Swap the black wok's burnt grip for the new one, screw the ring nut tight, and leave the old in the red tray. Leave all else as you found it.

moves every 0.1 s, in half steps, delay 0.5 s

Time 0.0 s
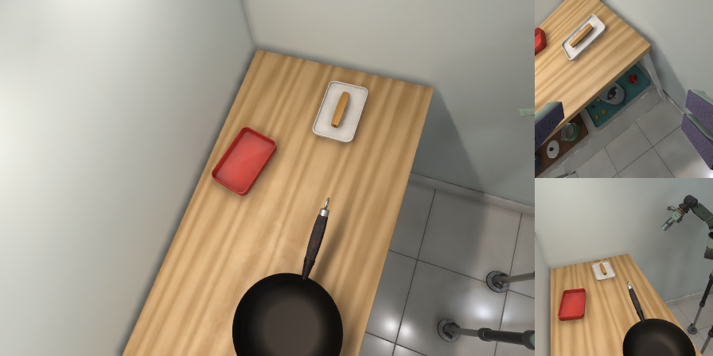C568 R621719370441573535577538551120e724729320

hold
B504503500
B514510500
B527520500
B538529501
B545534501
B546534501
B541530500
B532524500
B520515500
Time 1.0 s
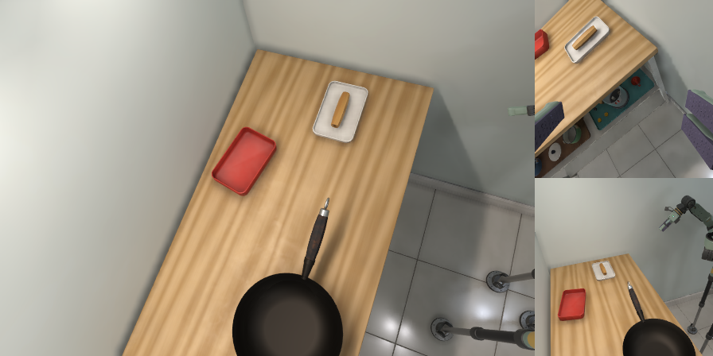C568 R613719371441573535577538551120e718729321

hold
hold
hold
hold
hold
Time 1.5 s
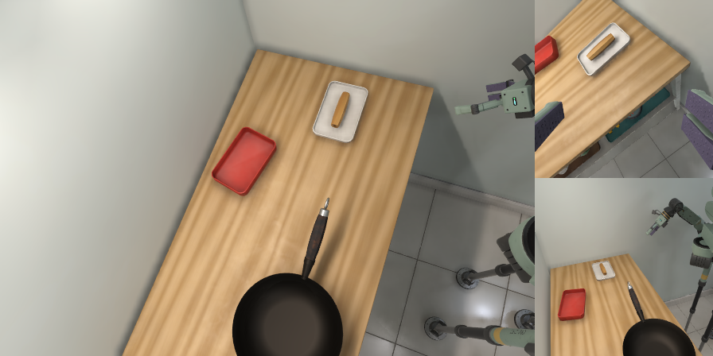C568 R586720374441573535577538551120e691729325

hold
hold
hold
R494498502501500502500
R486496508502500504500
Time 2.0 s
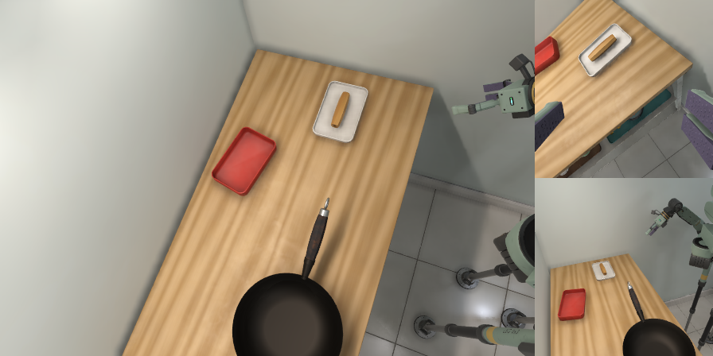C568 R586719374441573535577538551120e689729325

R473492514503500507500e494494511
R459488520505500511500e491486515
R445482524505500515500e486484523
R434478529506500519500e482484529
R421476530508500523500e478482534
R412470529509498525500e476476534
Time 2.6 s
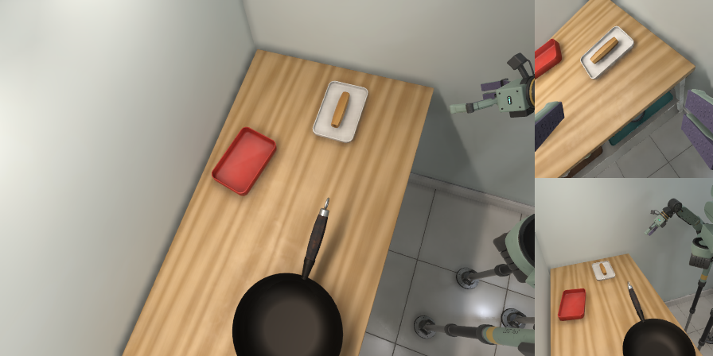C568 R584719375440571535576539552120e688729326

R402466525508496529500e471476539
R394462522509494531500e468476542
R385458515511490535500e463474545
R382454503511488536500e458472544
R375450489510484539500e454468544
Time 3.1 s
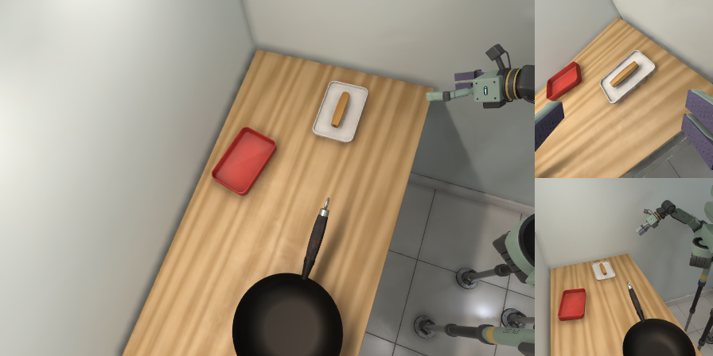C568 R567714382429559538569548554120e684725332

R375450473509478540500e449466544
R380452458509472540500e448464540
R386454443509468540500e443466540
R392458422506464539500e438466538
R403462407505458537500e434466535
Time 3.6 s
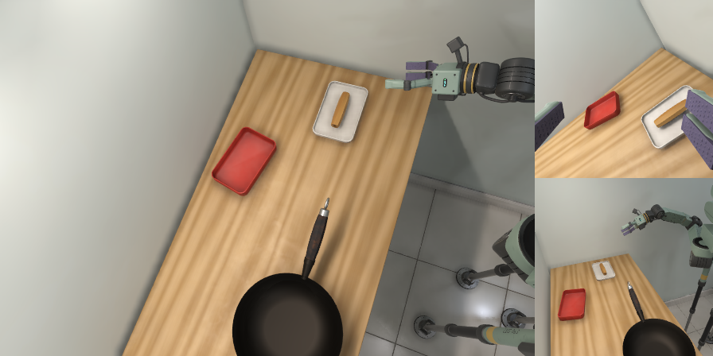C568 R539703386413534536549560563120e675717343

R416470406510456533500e431466532
R427482423520456531500e423470533
R435500441531456526500e420474532
R447520453537458521500e417478529
R456542449542456517500
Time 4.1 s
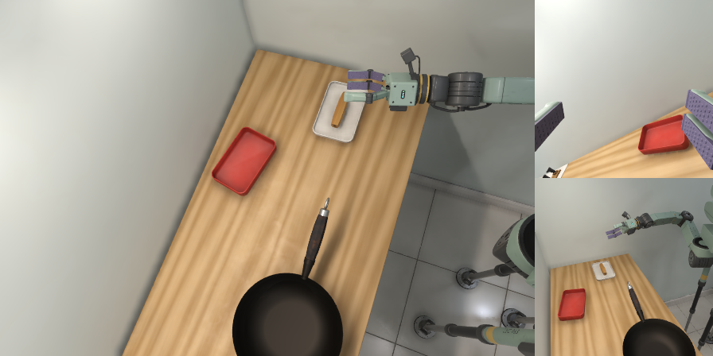C568 R509692372401501511509566575120e660707354

R468560442543454510500
R485576439543452503500
R498588440540450498500
R513594449538450492500e435484506
R522592460536454487500
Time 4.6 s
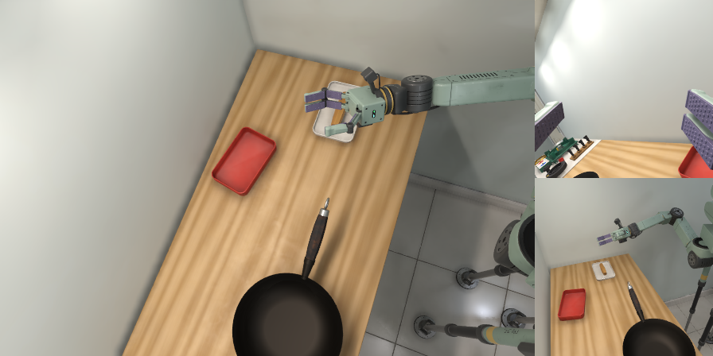C568 R492691355407481469464544582120e641700362

R530592469532456484500
R536586478530460483500
R538576488525464483500
R537564495523468482500
R532550499519474483500
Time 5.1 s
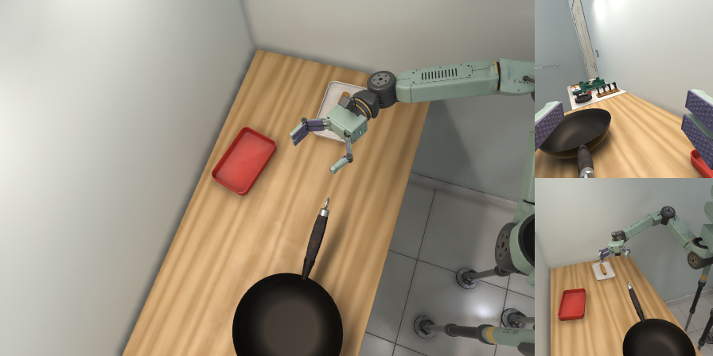C568 R490712341429499429430516570120e622694366

R527538501516480487500
R520526502511486491500
R512516503506492493500
hold
hold
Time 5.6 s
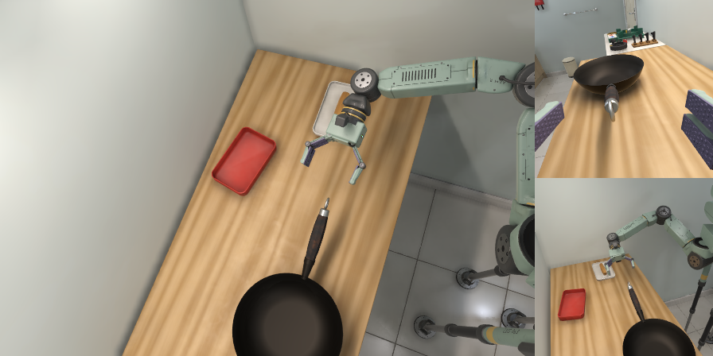C568 R498731337455524414414514549120e610691365

hold
hold
R477494512499514507460
R455488522497528514460
R444484531496536517460
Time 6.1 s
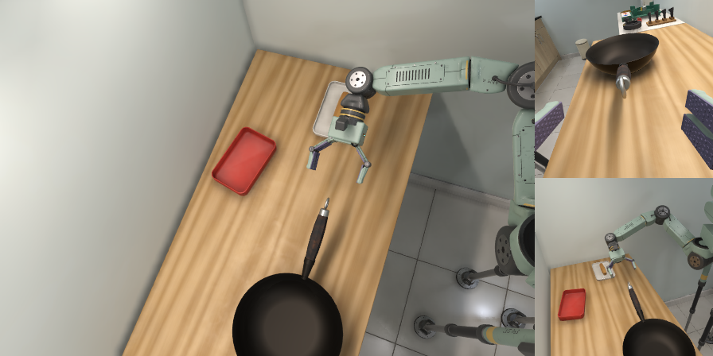C568 R503737337467534412410517541120e606689364

R442484532496538517500
R442484532496538517500
R442484532497538519500
R444484531497538519460
R444484531495538519460
R444484531495538518460
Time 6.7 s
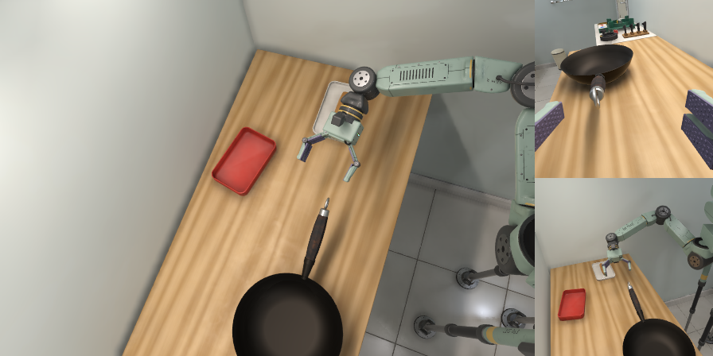C568 R494734342449529419418511556120e608690365

R444484533496538517460e514552522
R444484533496538517460e510564524
R444482533495538519468
R444482531495538519500e494586527
R444482531497536519500
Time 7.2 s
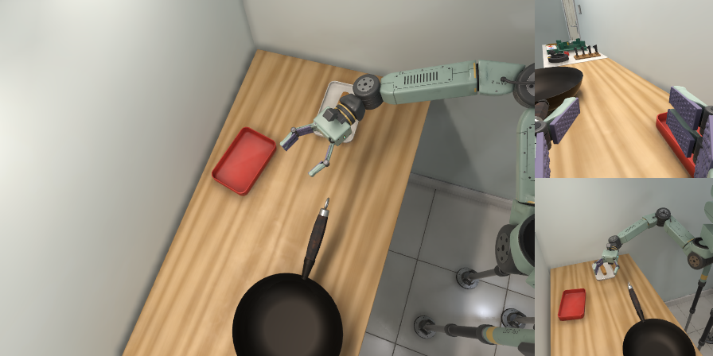C568 R479730349422516440439502580090e612695367

R444484531496538517500
R450486530489536516500
R469492520456522504500
R489498509420504491500
R499498503399494487500
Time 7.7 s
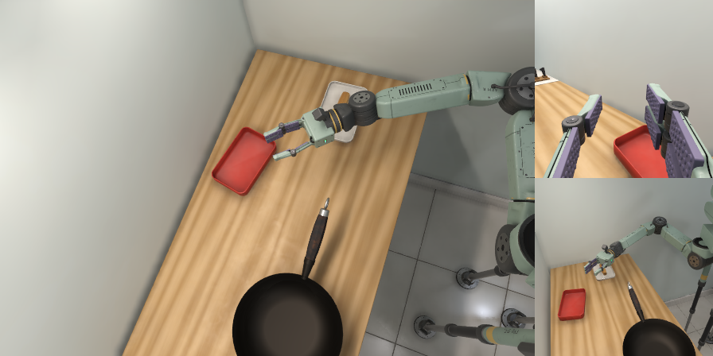C568 R465726357405501468468497595045e613711373

R500498500394492487500
R500502500392492488500
R500500500397492488500
R500500500394490487500e487564490
R500500500394490487500e481568486
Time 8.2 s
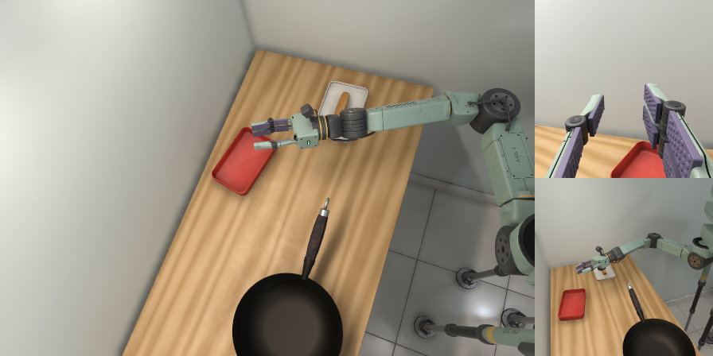C568 R457724362401492487485534593044e607739376

R500500500394492487500
R500500500399492487500e475572478
R500500500394492487500
R504498498402490486500
R521488482432486479500
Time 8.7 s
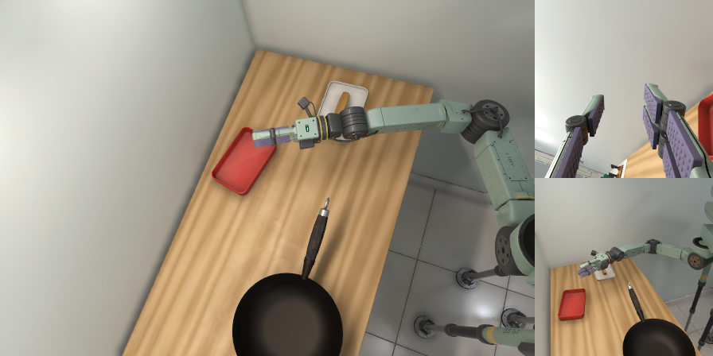C568 R457724362401492487489596524044e605751375

R543474468463478475500
R558468457484474472500
R558476457488472472500
R554484459488472472500
R555490461486472473500
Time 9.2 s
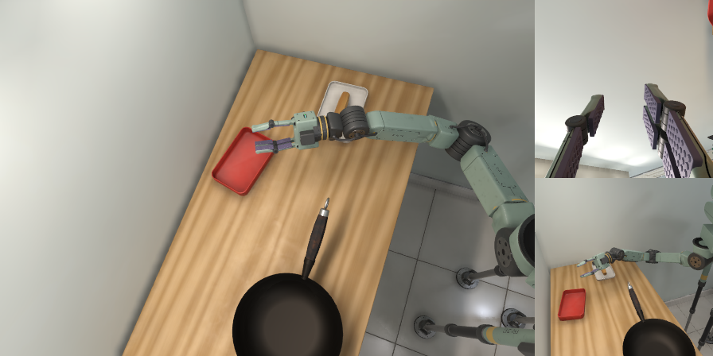C568 R457724362401493486503579439044e599768369

R555496461487472471500
R551502463487472471500
R548510466488472472500
R547516467486472473500
R547522469486470473500
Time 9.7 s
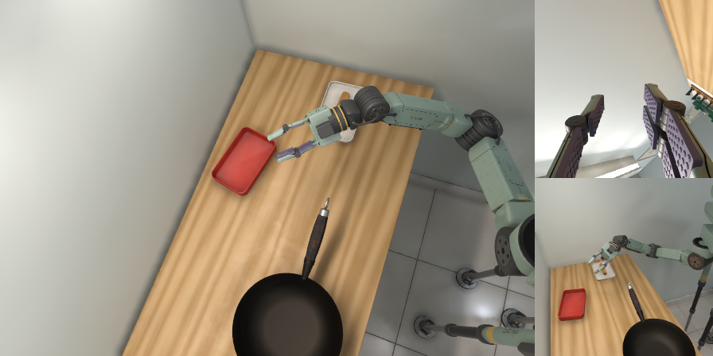C568 R470718353406510467532566431044e604760373

R546528469486470473500
R544536470485472471500
R540542472487472471500
R541548474488472472500
R540552476486472473500
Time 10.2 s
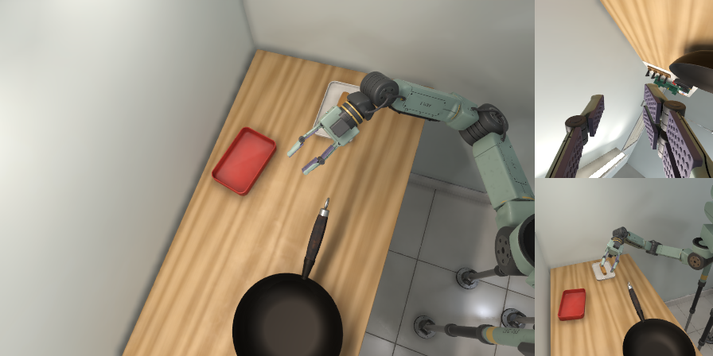C568 R484719342424527441564543437044e605754374

R534552479487476475500
R526546484491480480500
R519536489494484485500
R515526494495488489500
R507514497
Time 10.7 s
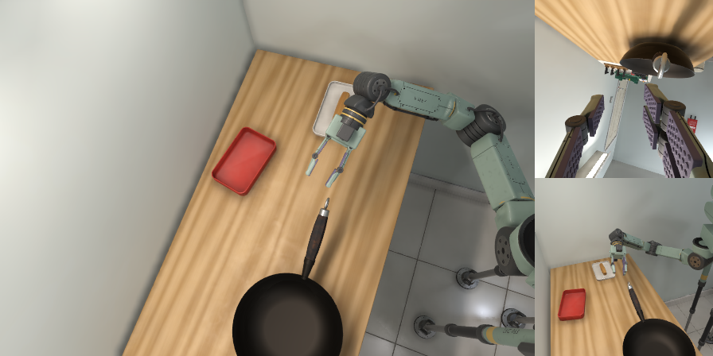C568 R494728336446534423584520450044e604755374

hold
hold
hold
R493508483499500498500
R488514466
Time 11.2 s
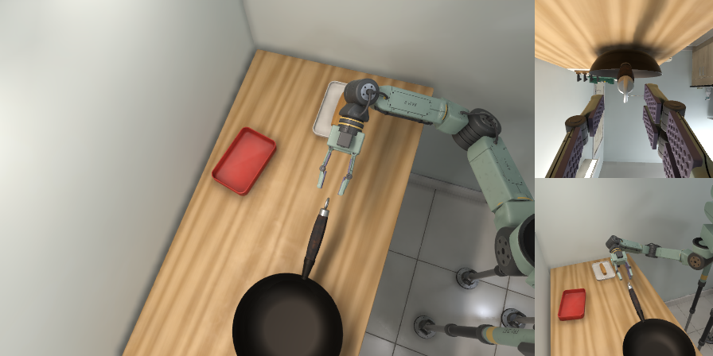C568 R501739332465534413593502463044e602759373

R485516461
R488514466500500500484
R490510472
R491508480500500500460e491512495
R495504489500500500460
R498504494
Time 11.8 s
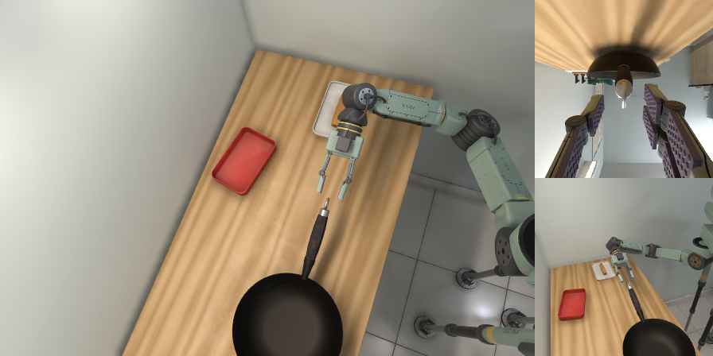C568 R500741329466534412593500464044e601759373

hold
hold
hold
hold
R500498500515484539500
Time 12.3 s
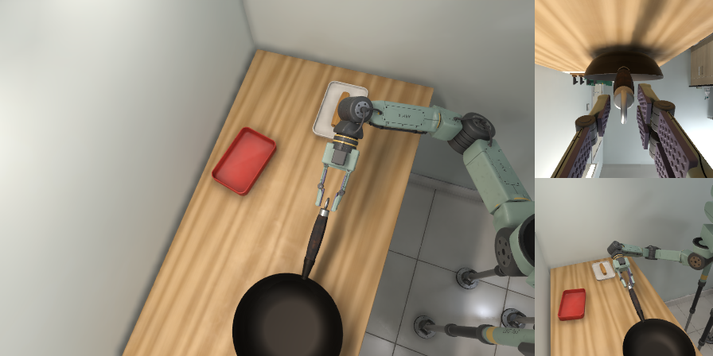C568 R498743322467534412593500464030e599762372

R500498500531468581500
R500498500537460601500
R500498500538460603500
R500498500539460605500
R500500500538460603500
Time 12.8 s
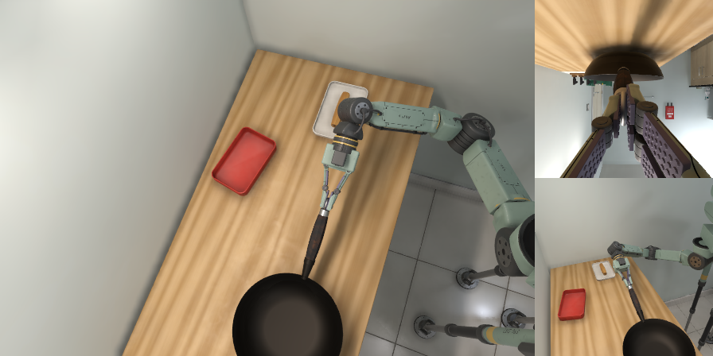C568 R498743322467534412593500464005e599762372

R500500500539458605500
R500500500539458605500
R500500500539460601500
R500500500540458603500
R500500500539460601500e473526477
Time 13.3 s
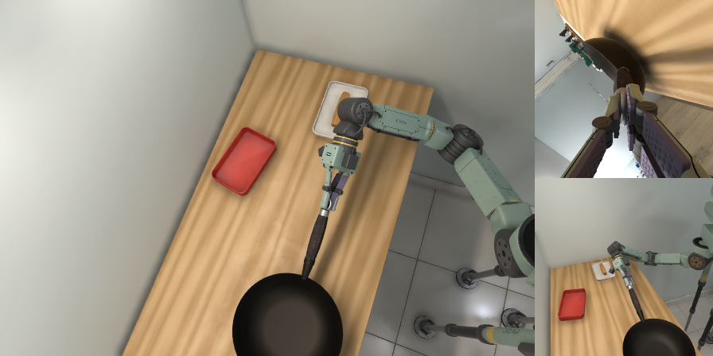C568 R498743322466535412566575504005e594771367

R500500500541458604500
R500500500538458603500
R500500500501500502500
hold
hold
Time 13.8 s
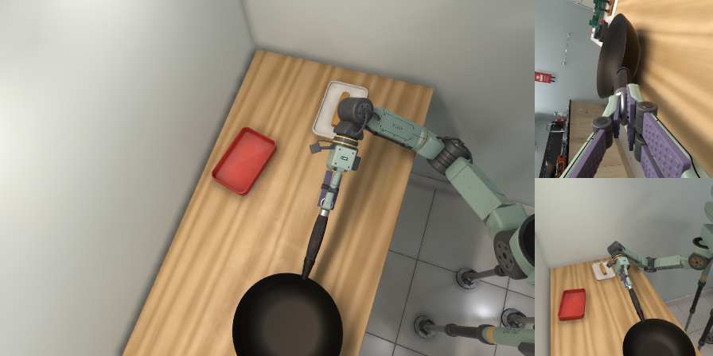C568 R498743322466534412475587544005e588779362

hold
hold
Re508490508
R498498501500500500500e526468526
Re543448538
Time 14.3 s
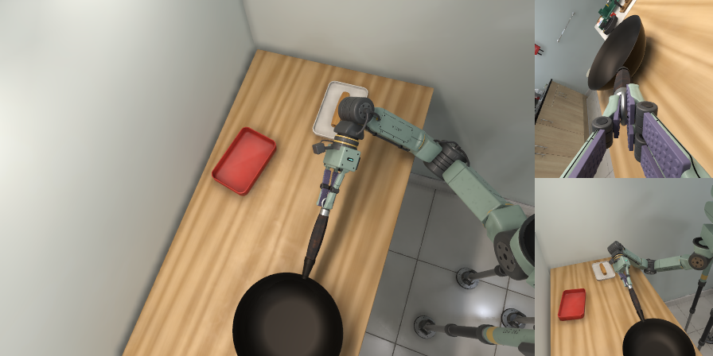C568 R498743322466535413454575548005e586780361

R499498498e549436542
Re550432539
Re546428535
Re540422531
Re538418527
Re534416522
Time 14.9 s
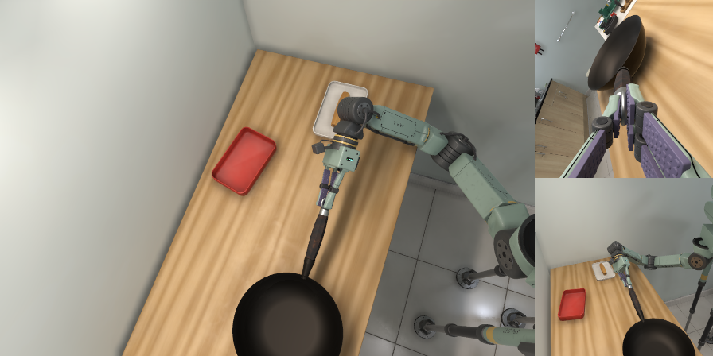C568 R498743322466535413454575548005e591775365

Re529412518
Re525414513
hold
Re505478502
R501500502
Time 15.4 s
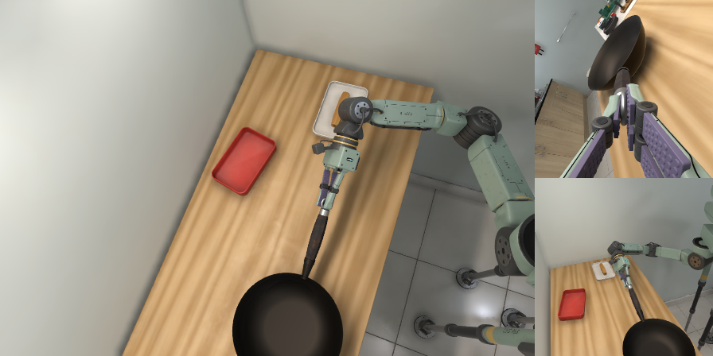C568 R498743322466535413454575548005e602757374

hold
hold
R500498500515484539500
R500498500530468581500
R500500500539460601500
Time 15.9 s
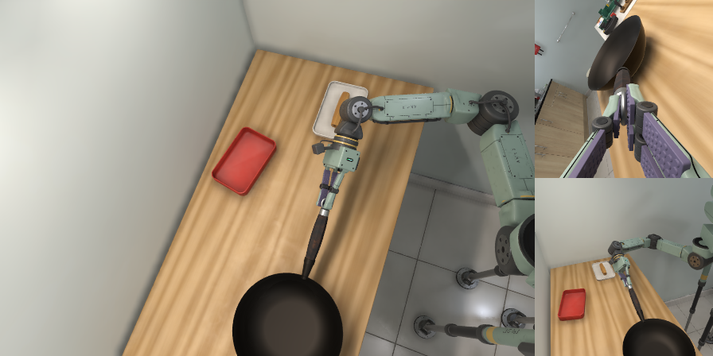C568 R498743322466535413454575548005e607741376

R500498500537462595500e482558488
R500500500527472573500
R500500500515484539538
R500500500498502496500
R500500500483516461500
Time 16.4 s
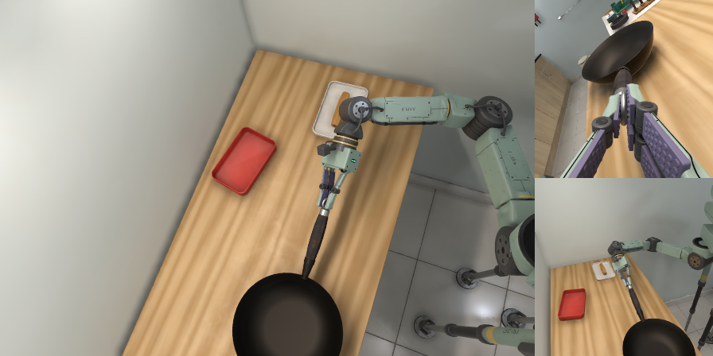C568 R498743322466535413425546547005e605747376

R500500500472528429500
R501500502465536408500
R500500500461540399500e520428511
R500500500461540399500
R500500500461540399500
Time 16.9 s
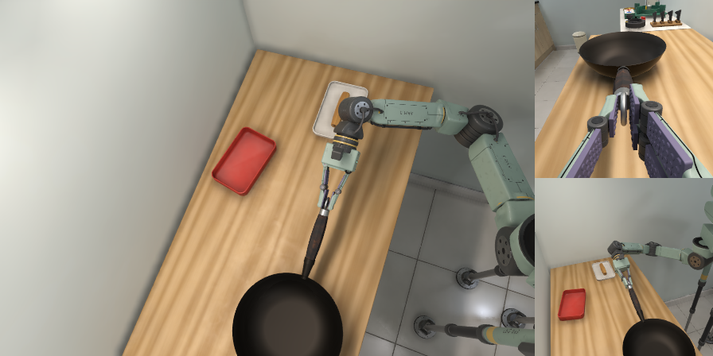C568 R498743322466535413409511540016e602755374

R501500502460542397500
R501500502461542399500
R500500500461540399500e508418494
R499500498460540397500
R500500500463540399484
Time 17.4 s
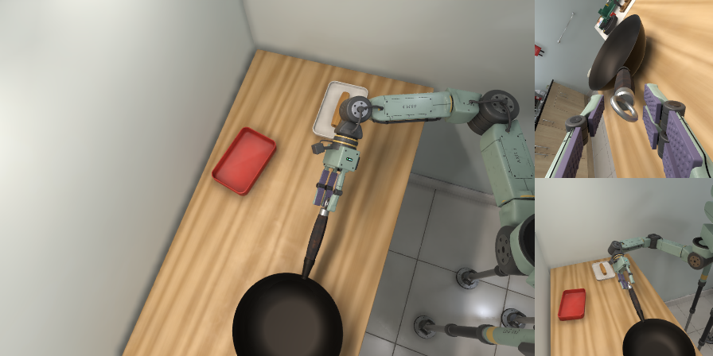C568 R498743322466535412465582546044e607741376

R500500500462540397500
R500500500461540399460
R500500500460542397460e493442483
R500500500462538403500e496470491
R500500500476524439500e497496499
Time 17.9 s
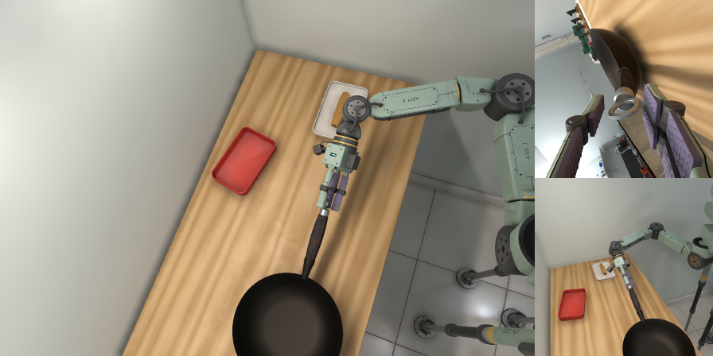C568 R498743322466534413558581509044e609721375

R500500500491510475500
hold
R501500502500500500500
R501500502501496508500
R500500500516484541500
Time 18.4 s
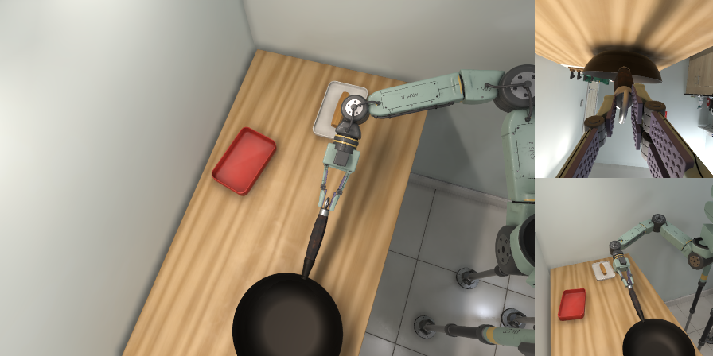C568 R498743322466535413594505466012e607705372

R500498500530470579500
R500500500538462597500
R500500500537460601500
R500500500538458603500
R500498500538458603500
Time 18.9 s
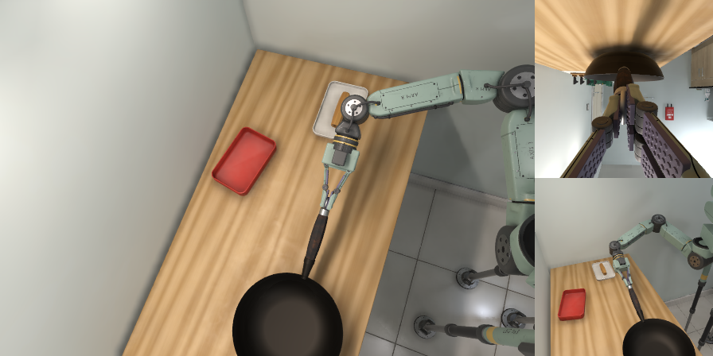C568 R498743322466535413594505466005e607706372

R500498500538458603500
R500498500538458603500
R500498500539458601500e486574497
R500498500540458603500
R500498500540458603500
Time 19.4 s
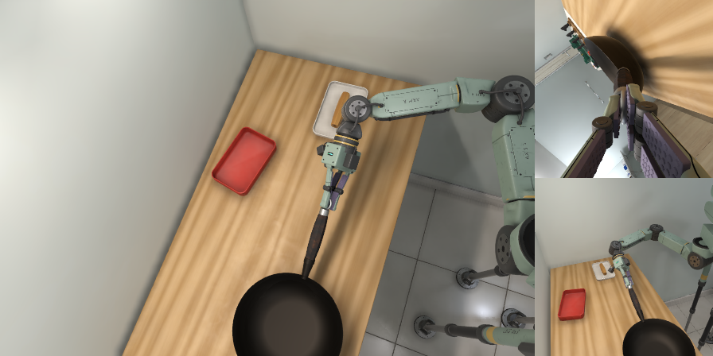C568 R498743322466535413559580510005e609724376

R502500499540458603500
R502500499540458603500e477558488
R500498500538460599500
R500498500532466584500
R500498500524476560538
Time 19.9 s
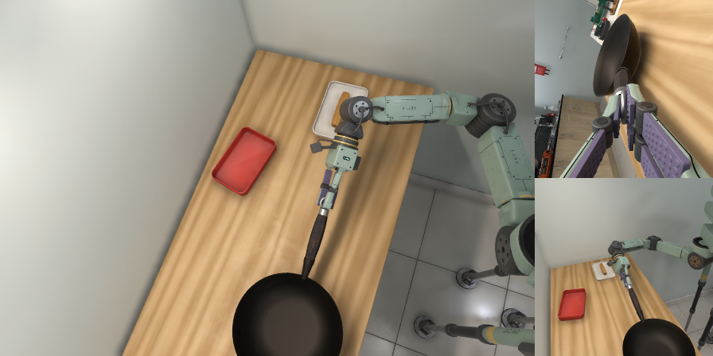C568 R498743322466535413466582546005e606744376

R500498500505494515500
R500498500486512469500
R500502500472528431500
R500502500465536408500
R500500500460540397500
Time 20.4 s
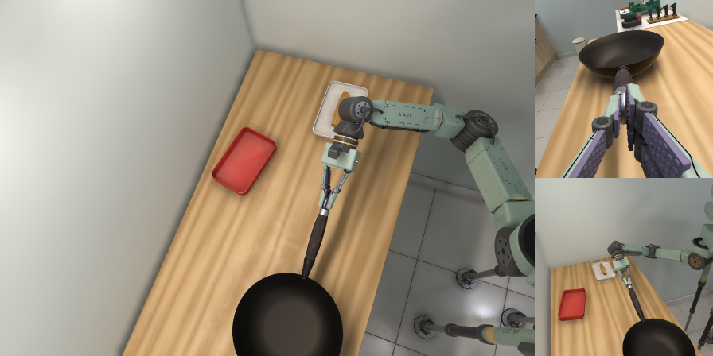C568 R498743322466535413411517542005e601759373

R500500500460540397500e523428514
R500500500462542397500
R503500501463540399500
R502500499460540397500
R500500500461540399500
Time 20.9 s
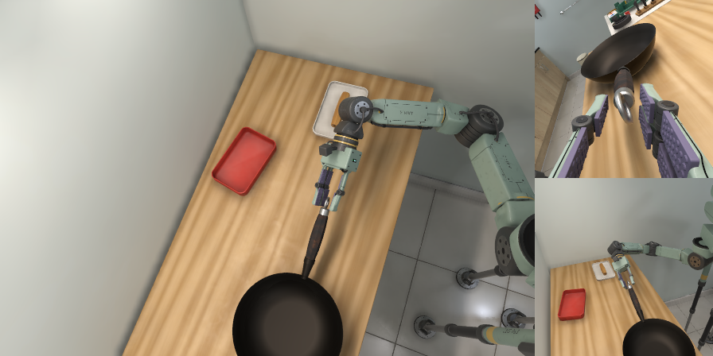C568 R498743322466535412432555548039e603755374

R498500501461540399500
R501500502459542396484
R500500500459542396500
R500500500462540397460
R500500500462540397460e492412482
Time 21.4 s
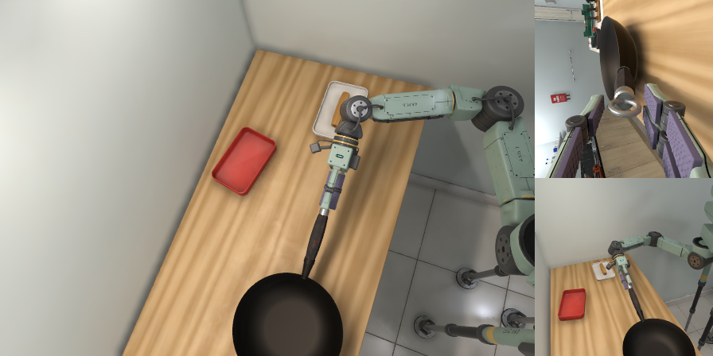C568 R498743322466535412514594532044e608737376

R500500500463538405500
R500500500476526439500
R500500500491510474500
R500500500
hold
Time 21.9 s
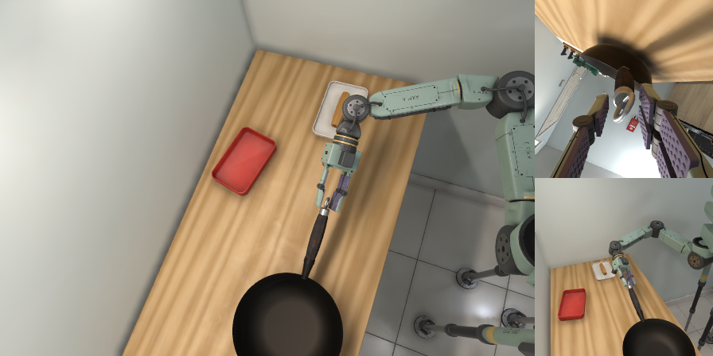C568 R498743322466535412590538480030e609717375

R500500500503498507500
R500500500516484541500
R500500500530468579500
R500500500539460601500
R500500500538460603500
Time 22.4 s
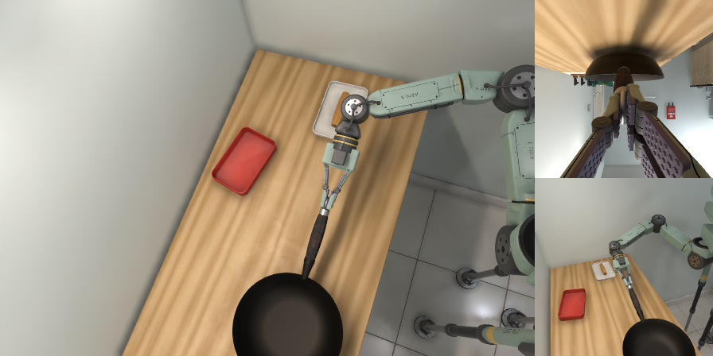C568 R498743322466535413593499464005e607706372

R500500500537460601500
R500500500538458603500e497580508
R500498500537458601500
R500498500538458603500
R500498500538458603500
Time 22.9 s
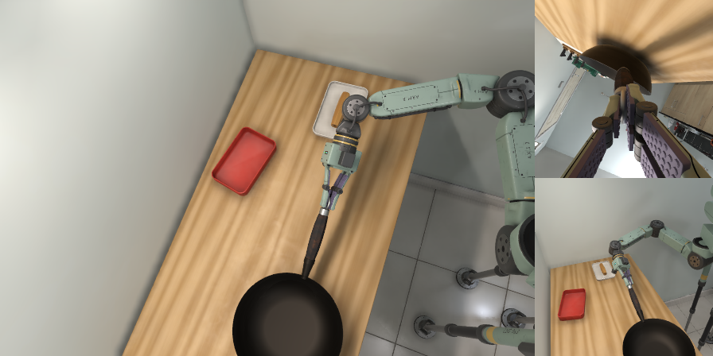C568 R498743322466536413583554490005e609716375

R500498500537458601500
R500498500539458601500
R500498500539458601500e478558490
R502500499539460601500
R502498499538460599500
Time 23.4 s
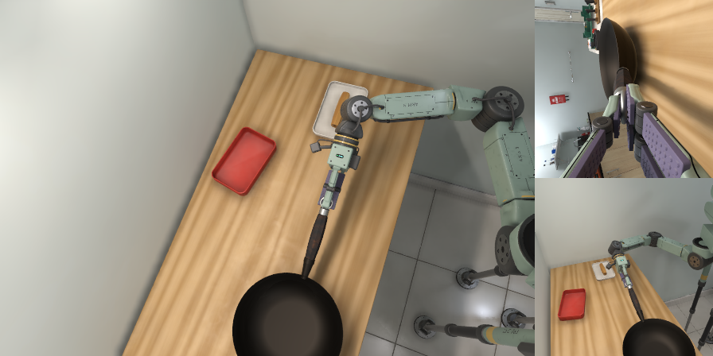C568 R498743322466535413503593536005e608737376

R500498500532466584500
R500498500524476560538
R500500500506494513500
R499500498488512468500
R500500500472528431500
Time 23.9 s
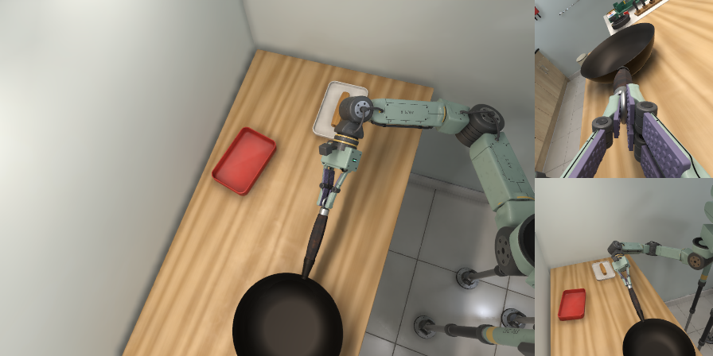C568 R498743323466535413421540547005e603755374

R500500500463536409500
R500500500461540399500e524434516
R500500500461540399500
R503500501462542397500
R503500501460542397500
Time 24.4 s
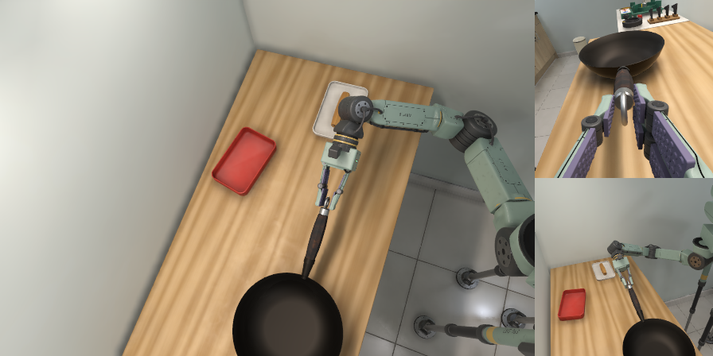C568 R498743322466535413412522543025e600760372

R500500500460540397500
R498500501460540397500
R498500501461540399500
R500500500461540399484
R502500499462542397500e507414491
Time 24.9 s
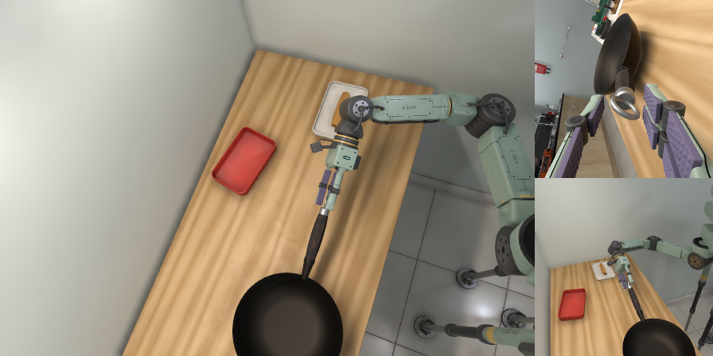C568 R498743323466535413484589542044e606745376

R500500500463540399460
R500500500461540399460
R500500500462538403500
R500500500476524439500
hold
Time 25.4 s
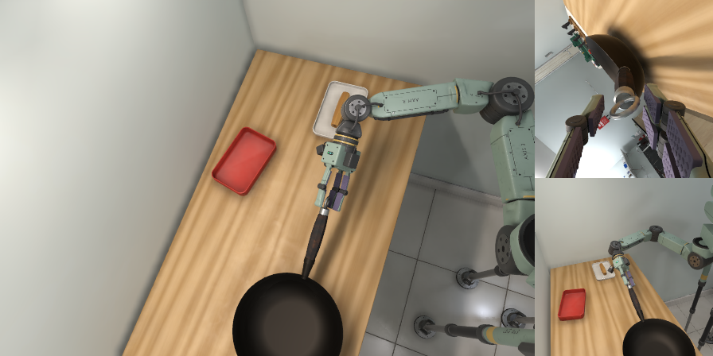C568 R498743322466534412572569499043e609726376

R500500500498502496500
hold
hold
R500500500516484541500e503524507
R500500500533468582500
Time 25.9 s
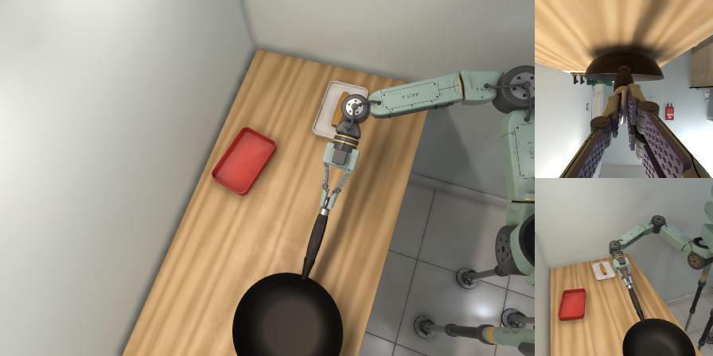C568 R498743322466535413593502464007e608708372

R500500500541458604500
R500500500540458603500
R500500500538458603500
R500500500538460603500
R500500500539458605500
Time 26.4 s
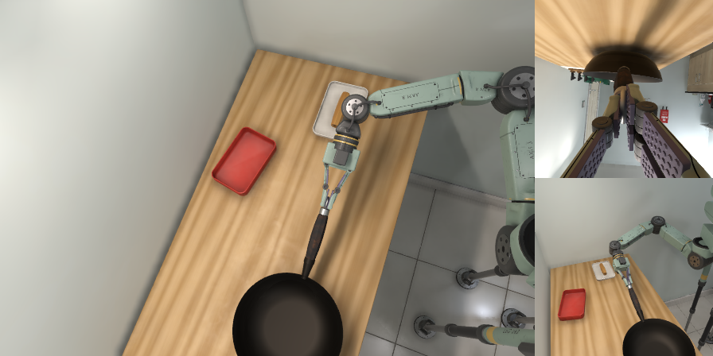C568 R498743322466535413594518471005e608709373

R500498500538458603500
R500498500538458603500e481570497
R500498500539458601500
R500498500540458603500
R500498500541458604500
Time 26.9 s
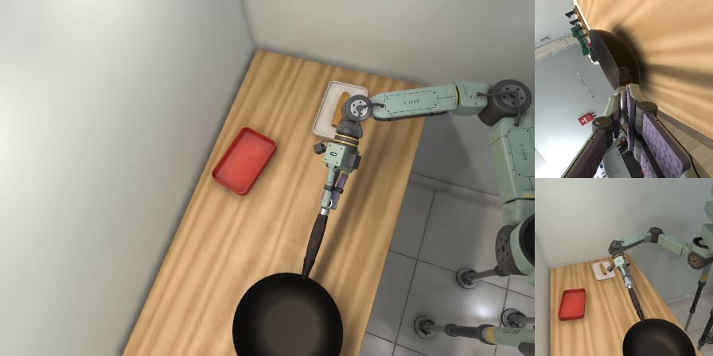C568 R498743323466535413542589519005e609729376

R500500500539458601500
R502498499538460597500
R502498499534466583500
R500498500524476560538
R500500500506494515500
